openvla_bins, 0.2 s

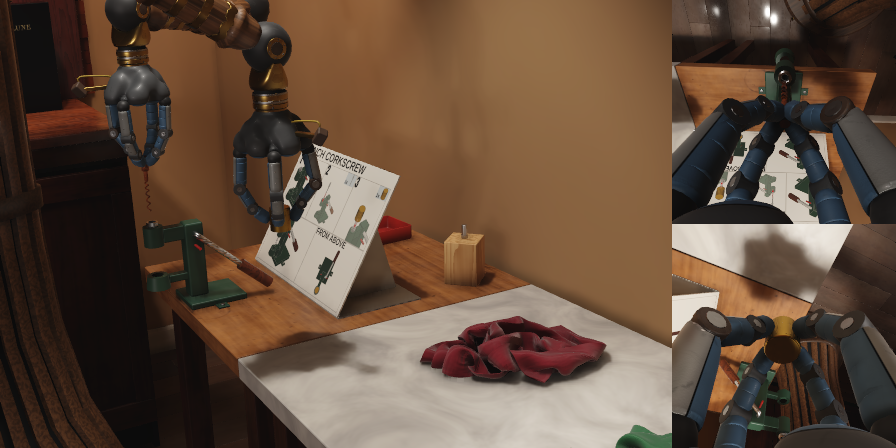R -100 -20 1588, 5 96 29, -100 7 -5, 30, tips 0 -27 179, 25 0 178, 0 22 178, -24 -1 179. L -376 -132 1801, 5 96 29, -96 -3 27, 6, tips 0 13 178, 12 1 178, 1 -13 179, -14 0 179. Base. Camera 699, -5 -96 -29

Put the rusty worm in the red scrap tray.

128 128 128 128 128 128 20 128 128 128 128 128 128 128 129 128 128 128 128 138 122 136 128 128 128 0 128 128 128 128 128 128 128 128 128 128 128 128 128 128 128
